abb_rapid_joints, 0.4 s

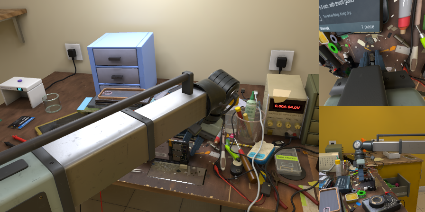R joints -62 88 144 144 20 -98 -25, 332 700 22, -38 1 -92, 92 -2 -38, 21. Camera 464 88 512, -29 83 -49, 95 29 -6
MoveAbsJ [-62.3,88.0,143.6,143.7,20.4,-97.8,-25.3], vmax, fine, tool0;
g_MoveTo 20.8;

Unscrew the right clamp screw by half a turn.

MoveAbsJ [-62.5,91.5,143.9,143.9,17.0,-99.7,-24.5], vmax, fine, tool0;
g_MoveTo 60.8;
